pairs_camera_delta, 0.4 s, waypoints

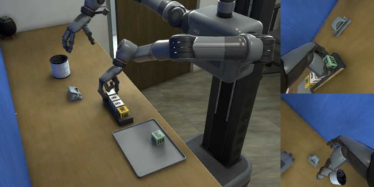R -264 -213 1306, 1 82 57, -82 34 -46, 96, tips 17 -13 122, 29 106 123, 6 107 125, -18 107 121. L -138 2 1366, 13 93 36, 90 -26 35, 34, tips 17 -20 123, 26 -71 125, 6 -71 124, -13 -42 57. Base. Camera 836, -1 -82 -57

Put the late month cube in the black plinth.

R: position x=+0 y=+0 z=+0 | L: position x=+0 y=-3 z=-2 rotation rx=+0.3 ry=-0.1 rz=+0.3 grip=+3 thumb thumb_x=+0 thumb_y=+1 thumb_z=+0 index index_x=+0 index_y=-1 index_z=+0 middle middle_x=+0 middle_y=-1 middle_z=+0 ring ring_x=+0 ring_y=+1 ring_z=+1 | base forward=+0 left=+0 turn_left=+0.0
